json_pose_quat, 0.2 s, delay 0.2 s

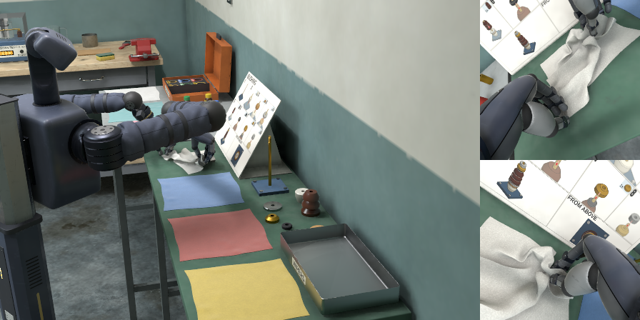R 597 -61 30, 3 4 -100, 81 -58 0, 0, tips 17 37 124, 22 52 126, 8 49 124, -12 47 122, -28 49 109. L 572 123 19, -6 -2 -100, -81 58 3, 7, tips 15 -36 125, 21 -58 126, 4 -58 126, -13 -58 122, -28 -60 109. Base. Camera -839 -1511 843, 69 62 -37, 66 -75 -2
{"right": {"position": [0.597, -0.061, 0.030], "rotation": [0.011, -0.889, -0.458, -0.025], "gripper": 0.000, "thumb": [0.017, 0.037, 0.124], "index": [0.022, 0.052, 0.126], "middle": [0.008, 0.049, 0.124], "ring": [-0.012, 0.047, 0.122], "little": [-0.028, 0.049, 0.109]}, "left": {"position": [0.572, 0.123, 0.019], "rotation": [0.030, 0.458, -0.888, -0.004], "gripper": 0.007, "thumb": [0.015, -0.036, 0.125], "index": [0.021, -0.058, 0.126], "middle": [0.004, -0.058, 0.126], "ring": [-0.013, -0.058, 0.122], "little": [-0.028, -0.060, 0.109]}, "base": [0.000, 0.000, 0.000]}

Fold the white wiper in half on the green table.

{"right": {"position": [0.595, -0.059, 0.027], "thumb": [0.021, 0.081, 0.099], "index": [0.018, 0.025, 0.112], "middle": [0.005, 0.039, 0.119], "little": [-0.027, 0.050, 0.109]}, "left": {"position": [0.571, 0.123, 0.018], "rotation": [0.030, 0.458, -0.888, -0.003], "gripper": 0.006, "index": [0.021, -0.057, 0.125], "middle": [0.004, -0.057, 0.125], "ring": [-0.013, -0.059, 0.121], "little": [-0.028, -0.061, 0.109]}}
